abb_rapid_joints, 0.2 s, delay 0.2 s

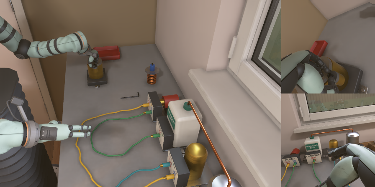R joints -13 39 1 138 50 -59 87, 383 -241 245, 36 70 -61, 89 -45 2, 81, tips 13 -10 103, 18 89 104, 3 90 105. L joints 20 19 -17 102 34 -132 125, 458 286 114, 0 0 -100, -49 -87 0, 5, tips 15 -27 91, 15 -53 92, 6 -37 62. Torso joints 310. Base. Camera 473 -740 751, 16 76 -63, 98 -20 1
T_ROB_R: MoveAbsJ [-13.5,38.7,0.9,137.7,49.8,-58.9,87.4], vmax, fine, tool0;
T_ROB_R: g_MoveTo 80.6;
T_ROB_R: Set_thumb [12.6,-10.3,103.3];
T_ROB_R: Set_index [17.8,89.0,104.3];
T_ROB_R: Set_middle [3.4,89.6,105.3];
T_ROB_L: MoveAbsJ [19.5,19.3,-17.1,101.8,34.5,-131.8,124.5], vmax, fine, tool0;
T_ROB_L: g_MoveTo 5.3;
T_ROB_L: Set_thumb [14.8,-26.9,90.6];
T_ROB_L: Set_index [14.8,-53.0,92.1];
T_ROB_L: Set_middle [5.5,-36.6,61.6];
Set_torso [310.4];
Set_base [0.0,0.0,0.0];

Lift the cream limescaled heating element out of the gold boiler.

T_ROB_R: MoveAbsJ [-13.5,38.7,0.8,137.8,49.7,-59.0,87.4], vmax, fine, tool0;
T_ROB_L: MoveAbsJ [19.8,22.3,-15.2,108.7,40.5,-134.5,117.9], vmax, fine, tool0;
T_ROB_L: g_MoveTo 6.0;
T_ROB_L: Set_thumb [14.8,-25.9,90.6];
T_ROB_L: Set_index [14.9,-53.2,91.4];
T_ROB_L: Set_middle [5.5,-36.9,62.2];
Set_base [0.0,0.1,0.0];
